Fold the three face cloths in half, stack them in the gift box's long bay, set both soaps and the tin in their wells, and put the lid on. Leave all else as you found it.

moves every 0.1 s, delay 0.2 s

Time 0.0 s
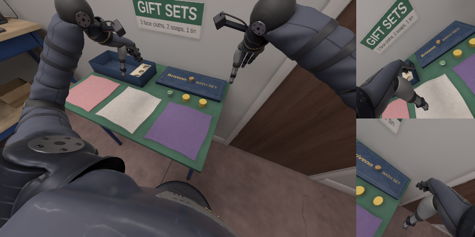C554 R554567354500600500541500591096t515488623i521606624m504606625r487607622l472604602e602543280 L452570367500600500459500409096t515512623i521394624m504394625r487393622l472396602e392575313

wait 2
Li501500500r500511501l500502501
Li502500500m501500500r500542494l502524507
Lm502500500r502564467l506554496
Li502500500r503552448l507562468
Lr502523454l504539454
Lr501504475l502512462
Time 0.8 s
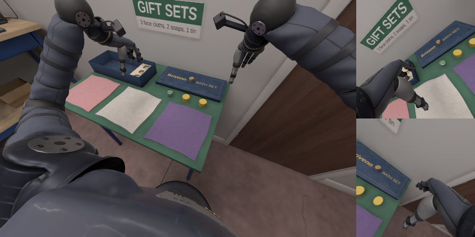C554 R554567354500600500541500591096t515488623i521606624m504606625r487607622l472604602e602543280 L452570367500600500459500409096t515512623i523395624m505394625r488436615l474421609e392575313

hold
Lr500501497
Lr500500498l500500498
Ri501500500r500489501l500498501
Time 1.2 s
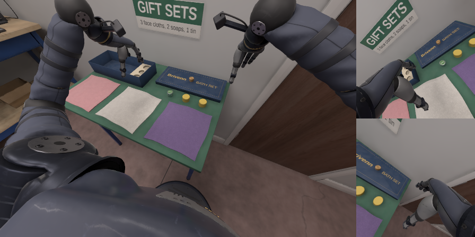C554 R554567354500600500541500591096t515488623i521606624m504606625r487607622l472604602e602543280 L452570367500600500459500409096t515512623i524395624m506394625r490460568l478461563e392575313

Ri502500500m501500500r500458494l502476507
Rm502500500r502436467l506446496
Rm502500500r503448447l507438468
Ri501500500r502475456l504461454
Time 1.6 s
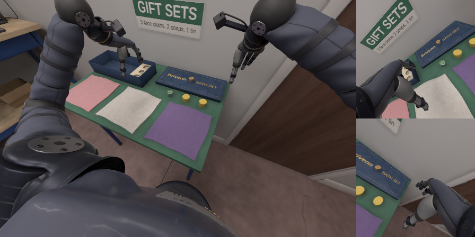C554 R554567354500600500541500591096t515488623i522605624m504606625r487579621l473590608e602543280 L452570367500600500459500409096t515512623i524395624m506394625r490460566l478461560e392575313

Rl502488462
hold
Rt500501500i500499500m500499500r500501495l501500494 Lt500499500i500501500m500501500
R498503499t500509501i500492501m500491500 L505502500t500491501i500508501m500509500e499498500
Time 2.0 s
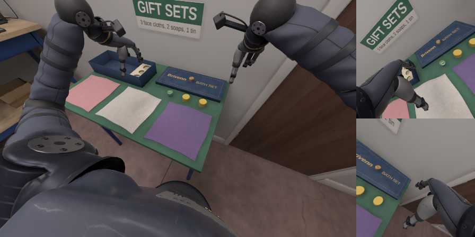C554 R554567354500600500541500591096t515488623i524605624m506606625r490539571l478539565e602543280 L452570367500600500459500409096t515512623i524395624m506394625r490460566l478461560e392575313

R496507497t500511501i500492501m500488500l500500499 L513506499t500489501m500512500e499494501
R493514494t500508501i500493501m500489500 L523512499500501500500t500492501i500507501m500511500e505499506
R490520491499500501500t500505500i500495500m500495500 L532518499499502500500t500495500i500505500m500505500e515508512
R487524490t500505501i500497500m500499500r500500499 L539521498499502500500t500496501i500503500
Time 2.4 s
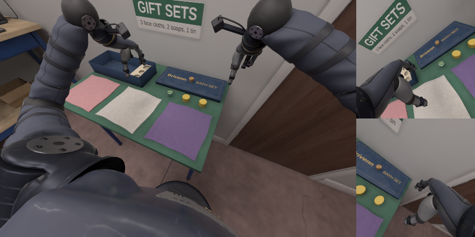C554 R553569353500600500541500591085t515497624i524598625m506597625r490540567l479539560e602544280 L456572367500600500459500409085t515503624i524402625m506403625r490460566l478461560e392574313

R486525491t500510501i500495500m500497500r500500497l500500498 L541522498499502500500t500490501i500505500m500504500r500499498l501500498
R486525490499500500500t500501500i500499500m500499500r500500499l501500500 L541522498t500499500i500501500m501500500r500499500l501500500
R487524490 L541522498499502500500t500502499r500500501
R487525490499500501500t500495499r500500501l500500501 L541522498499502501500m500498500l500500501
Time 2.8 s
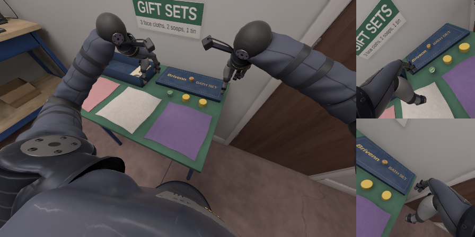C554 R547579349499600499541501591073t515504625i523593626m506593625r490540565l478539559e602549281 L472581366499600498456498410073t515496625i524407626m506408625r490460565l479461559e400579319

R487524490499500501500 L540521498
R489520491 L533517498500501500500
R492514494499500500500 L523512499500502500500
R495508496 L513507500
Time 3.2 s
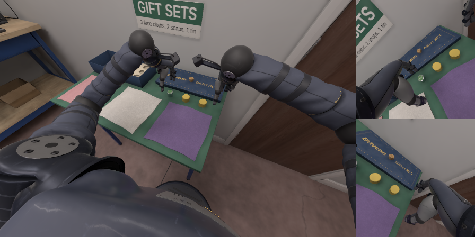C554 R541590345499600498541503591077t515500624i523593626m506593625r490540566l478539559e601554281 L490590365498600497455496411078t515500624i524407626m506407625r490460566l479461560e414585325

hold
hold
hold
B499500500
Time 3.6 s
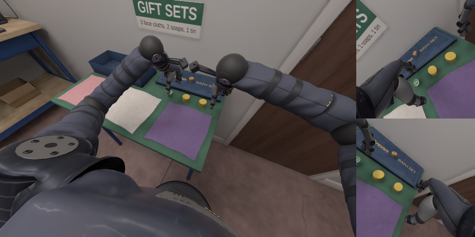C554 R540593343499600497541503591078t515500624i523593626m506593625r490540566l478539559e600556282 L494593366498600497453496412078t515500624i524407626m506407625r490460566l479461560e419588327

L500500499 B490500500
B474500500
B460500501
B451500501
B448500501
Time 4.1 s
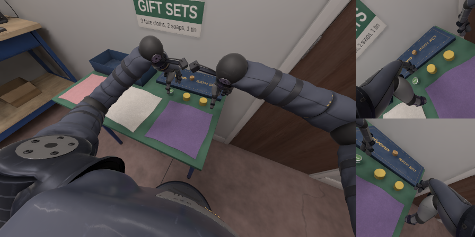C554 R540594343498600496541504591078t515500624i523593626m506593625r490540566l478539559e599556280 L494594365498600496453496412078t515500624i524407626m506407625r490460566l479461560e418588324

B452500501
B464500501
R501502503 B480500500
hold
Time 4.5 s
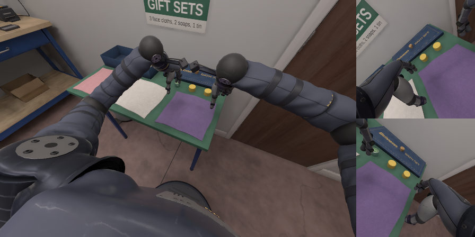C554 R540592344499600497541503591078t515500624i523593626m506593625r490540566l478539559e601556283 L495593366498600497453497412078t515500624i524407626m506407625r490460566l479461560e419588328

hold
hold
hold
hold
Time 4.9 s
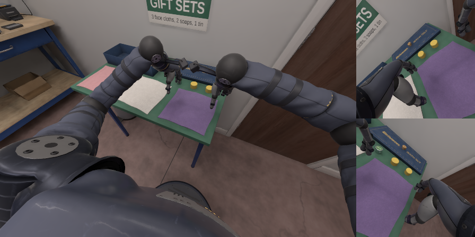C554 R540593343499600497541503591078t515500624i523593626m506593625r490540566l478539559e600556282 L494593365498600497453497412078t515500624i524407626m506407625r490460566l479461560e419588326

hold
hold
R500509501 L500509501
R500519500501500499500 L499519500501500500500
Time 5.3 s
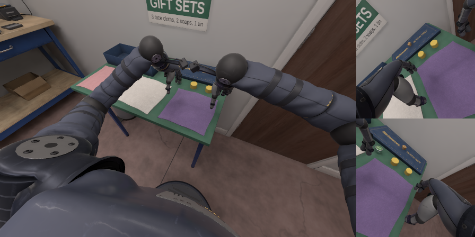C554 R540593343499600497541503591078t515500624i523593626m506593625r490540566l478539559e600556282 L494593365498600497453497412078t515500624i524407626m506407625r490460566l479461560e419588327

R499530500502500499500 L499530500502500499500
R499538501502500499500 L500538501502500499500
R500542501502500499500 L500542501502500499500
R500540500502501499500 L499540501502500499500
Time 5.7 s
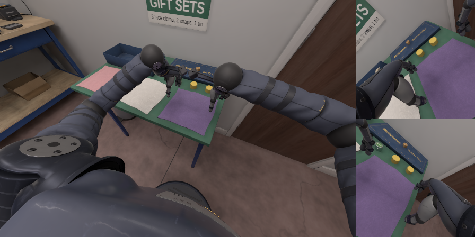C554 R540600344500600498541502591078t515500624i523593626m506593625r490540566l478539559e600560282 L494600366499600498453498412078t515500624i524407626m506407625r490460566l479461560e416591323

R499531500502501500500 L499531501502500499500
R499521500 L499522500
R500515500 L500515499
R501512500 L500511500
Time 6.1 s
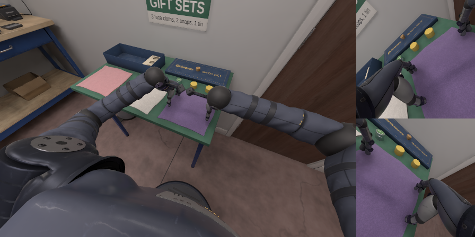C554 R539617344501600501541499591078t515500624i523593626m506593625r490540566l478539559e600568280 L494617366500600501453501412078t515500624i524407626m506407625r490460566l479461560e412597316

L501507500
R500506500m501501500
Re499506499 Lt501499501m501500500
L500506500
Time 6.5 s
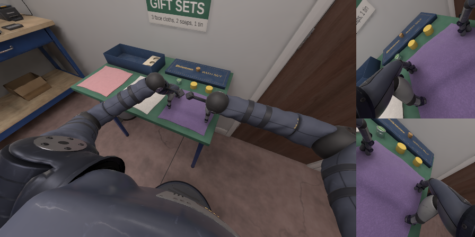C554 R540621345500600502541498591078t515500624i523593625m506593625r490540566l478539559e600570281 L494620367500600502453502412079t514500624i524407625m506406625r490460566l479461560e411598316

Li500499500
Rt500506501i500496500m500496501 Lt501495501i500503500m501505501
R500504499t500507501m500495501 L500504499t501495500i500504500m500505500
R500502499i500495500 L500502499t501496500m500505500
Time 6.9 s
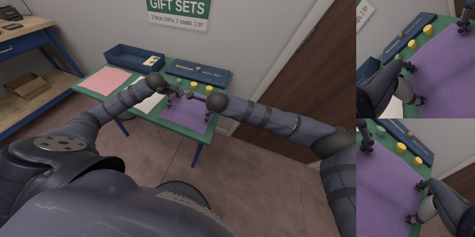C554 R539621345500600502542498591078t515500624i523593625m506593625r490540566l478539559e599571281 L494620367500600502453502412078t514500624i524407626m506407625r490460566l479461560e411598316

R500502499i500495500m500495500 L499502499i500505500m500505500
R500502498t500505500i500495500 L499502498t501495500i500505500m500505500
Ri500495500 Lt500494500i500505500m500505500
R500503498t500499500i500495500m500495500 L499502498i500505500m500505500
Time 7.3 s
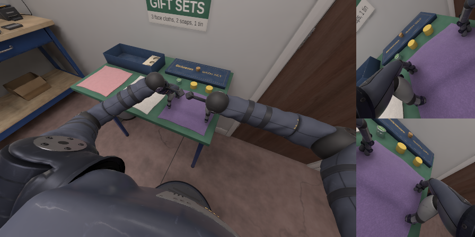C554 R539620344500600501541499591073t515502624i524588625m506592625r490540566l478539559e599570280 L494620366500600501453501412074t515499624i524411625m506410625r490460566l479461560e411598315

R499503498i500495500m500495500 Lt501494500i500505500m500505500
Ri500495500 L499502498t501494500i500505500m500505500
R499503497i500495500m500495500 Lt501494500i500505500m500505500
Ri500495500m500495500 L499502498t501493500i500505500m500505500
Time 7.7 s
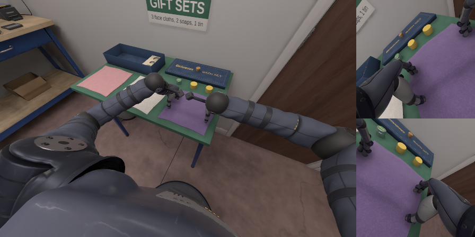C554 R539620344500600502542498591068t515503624i524583625m506589625r490540566l478539559e599570280 L494620366500600502453502412067t514496624i524416625m507412625r490460566l479461560e411598315

R499503497i500495500m500495500 Li500505500m500505500
R499503496i500495500m500495500 L499502498t501493501i500505500m500505500
R498503496i500495500m500495500 Li500505500m500505500
Ri500495500m500495500 L499502498t501494500i500505500m500505500
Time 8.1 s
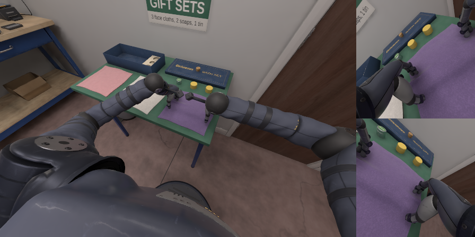C554 R539620343500600502542498591063t515505625i524578625m506586626r490540566l478539559e599570280 L493620365500600502453502412061t514493624i524420625m507415625r490460566l479461560e410598314

R499503497i500495500m500495500 L499503498i500505500m500505500
R499503496i500495500m500495500 L499503498i500505500m500505500
R498503496i500494500m500494500 L499503498t501494500i500505500m500506500
Ri500494500 L499503498i500506500
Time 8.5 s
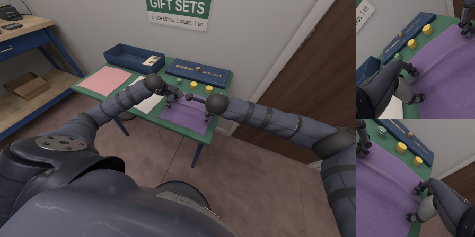C554 R539620343500600502542498591058t515505625i524574626m507583626r490540566l478539559e600570280 L493620364500600502453502412055t514491624i524424626m507418626r490460566l479461560e410598314

R498503496i500494500m500494500 L498503498t501494501i500506500m500506500
Ri500493500m500494500 L498503497t501494500i500506499m500506499
R499503496i500493499m500494499 Li500507499m499506499
Ri500492499m500494499 L499503498t501495500i499506500m499506500
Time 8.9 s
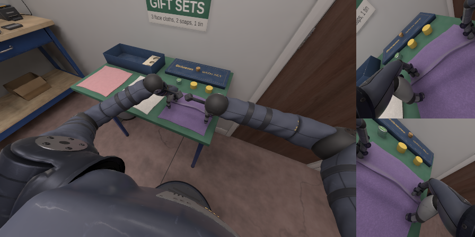C554 R538620342500600502542498591053t515505625i524569626m507578626r490540566l478539559e599571280 L493620364500600502453502412048t514488625i524429626m507422626r490460566l479461560e409598314

R498503496i500492499m500494499 L499503498t501494500m500505500
Rm499495500 L499503498i500505500m500505500
R498503496i499494500m499495500 L499503498t501494500i500507499m500506499
Ri499494499m500495500 L499503498t501494499i500508499m500506499
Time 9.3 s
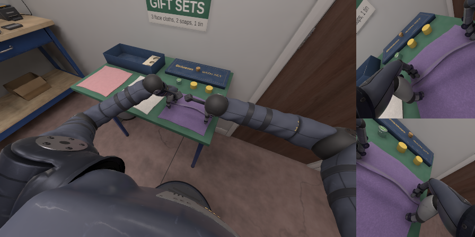C554 R538620341500600502542498591046t515506625i524561626m507572625r490540566l478539559e600571280 L492620363500600502453502412041t514485625i524433626m506426626r490460566l479461560e409598314

R499503497i499493500m500495500 L499503498t501493500i499507500m500506500
R499503496i500492499m500495500 L499503498i499506500m500505500
R498503496m500495500 L499503498t501494500i499507499m500505500
Ri499496499m500494500 L498503497t501493500i500506499m500506500
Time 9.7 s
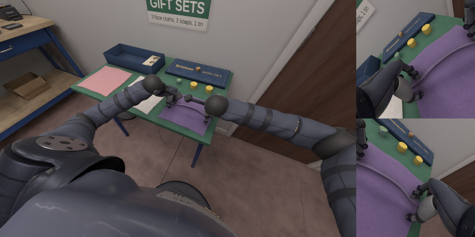C554 R538620341500600502542498591042t515505625i524557627m507567626r490540566l478539559e600571280 L492620363500600502453502412033t514483625i524438626m507431626r490460566l479461560e408597313

R498503496m500494500 Lt501492500i500503499m500506500
Rm500494499 L498503498m500507499
R499504496m500493499 L499503498t500496499m500507499
Rm500494499 L499504498m499507499
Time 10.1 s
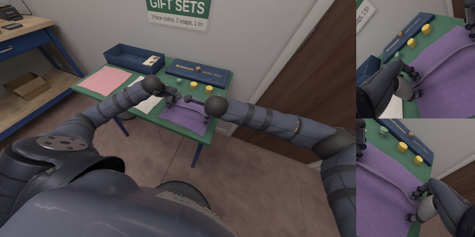C554 R537620340500600502542498591039t515504625i524555626m507562626r490540566l478539559e600571280 L492620362500600502453502412026t515479625i524442626m507436626r490460566l479461560e408597313

R499503497m500494500 Lm499507499
Rm500494500 Lt501496500i500502500m499502499
Rm500494500 Lt502484497i499507497m500507496r500500498l500500498
Rt500502500i500496499m499498499 Lt503473492i497512495m499512493r500500497
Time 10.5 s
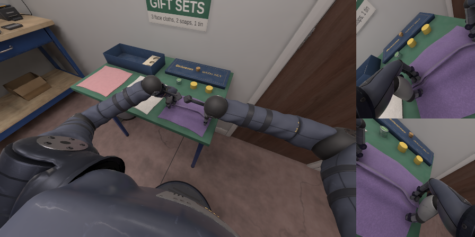C554 R537620339500600502542498591037t515504625i524555626m507557626r490540566l478539559e600571280 L492620361500600502453502412022t514478624i524442626m506440626r490460566l479461560e407597313

Rt500515500i498491497m499493496r500500499l501500499 L499503499t504466488i497516493m499516492l501500497
Rt501527497i497486494m498487492r500500497l501500497 Lr500500497
Rt502535494i496483493m498483491 L499502500m500510496r500500497l501499497
R500503499t503535492i496485494m498484494r500500497 Lt503474490m499511496r500500497
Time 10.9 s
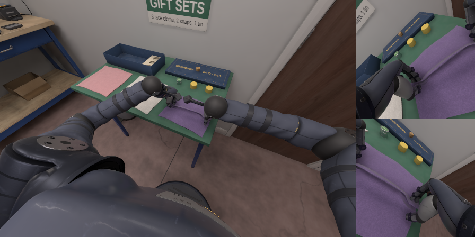C554 R537620339500600502541498591028t515508625i523550625m506553625r490540565l479539559e600571280 L491620361500600502453501412005t515467623i524448624m506446622r490460564l479461557e407597313

Rt502526493m499488497r500500497l501501497 Li495512495m499512495r500500497l500500498
Rt502527492m498490497 Lt503473489i495513495m499513494r500500497l500500498
Rt502529491m498491495r500500497 L499502499i496515495l500500498
Rt502530491r500501497l500500498 Lt503472488m498513494r500499498l500499498
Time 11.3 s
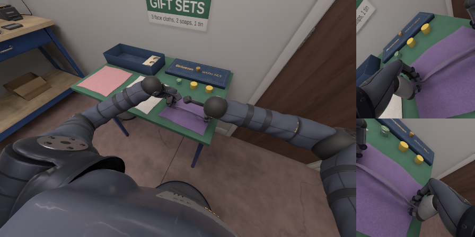C554 R537620339500600502542499591005t515521624i521540622m506541622r490540561l479540555e599571280 L491620361500600502453502412004t515467623i523448624m506447624r490460560l479460555e407597313

Rt502531490l500500498 Lt503471488i496515494r500499498l500499498
Rr500501497l500500498 Lt502470488m496514494
Rl500501498 Lt502469487r500499499l500499499
R501498499t502531490r500501498 L500499500i493514494m496515493l500499499
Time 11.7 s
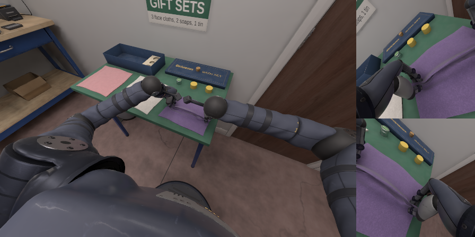C554 R537620339500600501542499591005t516521624i521541622m506542622r490541558l479540553e599571280 L491620361500600502453502412004t517468624i526451625m509448624r490459557l478459552e407597312

R501491500499499500500 L500492501499501501500t502468487r499499499
R501484502498499500500r499501499l500501499 L500484502498500501500r499499499
R501478502498500500500r499502499 L501478502498500501500t503466486i494516493m497514492r499499499
R502472503498500501500l500501500 L502473503497500501500m496515492r500498499
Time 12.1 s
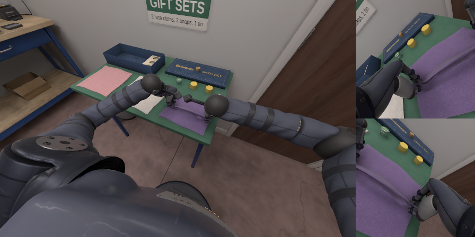C554 R537618339500600500541500591005t516522624i521541622m506542622r490542556l478541551e600570279 L491618361500600501453500412004t516469624i524451625m508450625r490458556l478458551e408597313

R503467504497500502500 L502467504497500502500
R504462506496500502500e500484503 L502462506496500502500t503465485r500499500
R504459506496500502500e498482504 L503459507496500502500t503464485i494515493m498516491
R504458506496500502500 L503458507496500502500
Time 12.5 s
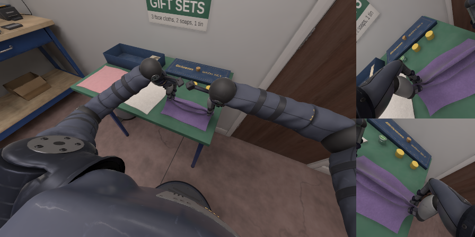C554 R538607340499600497541503591005t516522624i521541622m506542622r490543556l478542551e600563281 L492607362498600497453497412003t516469625i525452625m507450625r490457556l478458551e412593319

R504458506496500502500 L503457507496500502500e515471523
R505460505496503502500t502532490e497472503 L507460510496503502500e510460523
R508464504497507501500e498463501 L513464515497507502500i495516492e513463520
R510472503499511500500e498462499 L520472520499511500500e521476516
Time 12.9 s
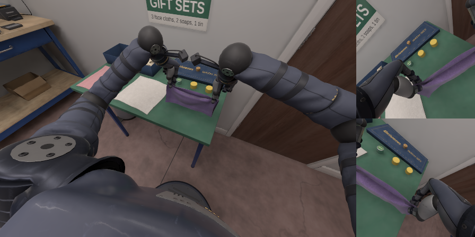C554 R539587343495599491541511591005t516521624i521541622m506541622r490543556l478542551e599555282 L493587366495599491453489413003t516469625i523452625m506451625r490457556l478458551e420584329

R511483501500515499500e498470498 L526483523501515499500
R511491499501517499500e497476498 L529492524502517498500
R510494499502518498500e496477498 L529495523502518498500
R509494500502517498500e494478499 L529495522502517498500
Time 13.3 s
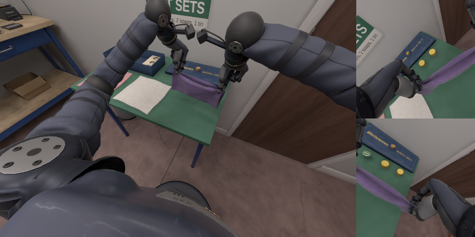C554 R543577344493599491557512581005t515522624i521541622m506542622r490543556l478542551e599540282 L503577374493599490437488423003t517469625i524451625m506451625r490457556l478458551e428572336

R507494500501516498500e493479499 L528495520503516498500
R506495500501513499500e493482499 L524496517503514498500
R504497500501510499500e495488499 L517497512502510498500
R502498500500506499500e496493500 L510499507501505499500
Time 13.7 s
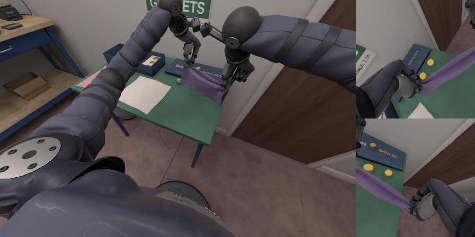C554 R547575344494600495576508565005t513522624i521541622m506542622r490543556l478542551e596531282 L515574384493600495420491440002t518468625i524451625m506451625r490457556l478458551e440568340

hold
R500499499500500500500
hold
R500500500
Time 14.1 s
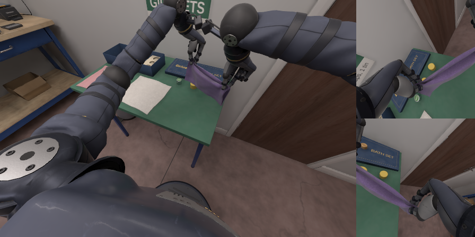C554 R548574344495600496580507559004t513522624i521541622m506543623r490543556l478542551e594527282 L519574386494600496416493446002t518468625i524451625m506452625r490457556l478458551e445567340

hold
hold
L500500500500501500500
hold
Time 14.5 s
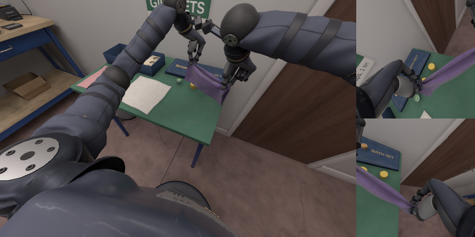C554 R548574344495600496580507559004t513522624i521541622m506543623r490543556l478542551e595527282 L518574386494600496416493446002t518468625i524451625m506452625r490457556l478458551e444567340

hold
hold
hold
hold
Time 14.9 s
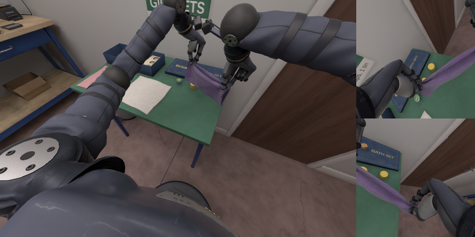C554 R548574344495600496580507559004t513522624i521541622m506543623r490543556l478542551e595527282 L519574386494600496416493447002t518468625i524451625m506452625r490457556l478458551e445567340

B500500503
B500500510
B500500519
B500500529
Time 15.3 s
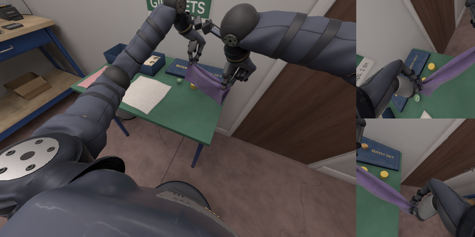C554 R548574344494600496580507559004t513522624i521541622m506543623r490543556l478542551e595527281 L519574386494600496416493446002t518468625i524451625m506452625r490457556l478458551e445567341

L498500500 B500500538
L498499500 B500500546
R499500500 L498499500 B500500553
B500500559
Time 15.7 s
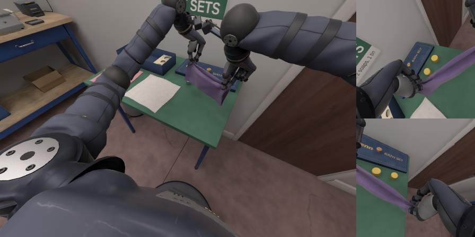C554 R548574344494600496580507559005t514522624i521541622m506542623r490543556l478542551e595527280 L518574386494600496416493446002t518468625i524451625m506451625r490457556l478458551e446567341

L498500500500499500500 B500500565
R499499500 B500500571
L499500500 B500500575
B500500578
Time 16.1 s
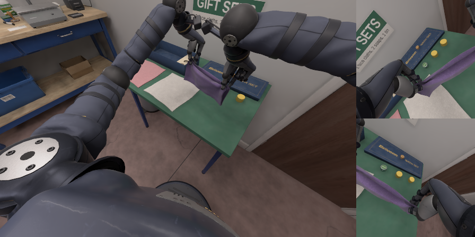C554 R548574344494600496580507559005t515522624i521541622m506542623r490543556l478542551e596527279 L518574386494600496416493446003t517468625i524451625m506451625r490457556l478458551e447567342

B500500581
R500500499 B500500582
B500500582
B500500581
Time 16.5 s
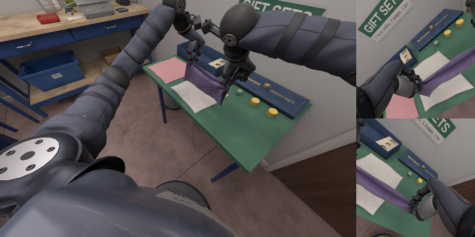C554 R548574344494600496580507559005t516522624i521541622m506542623r490543556l478542551e596527278 L518574386494600496416493446002t516468625i524451625m506451625r490457556l478458551e448567342

B500500579
B500500576
B500500573
B500500568
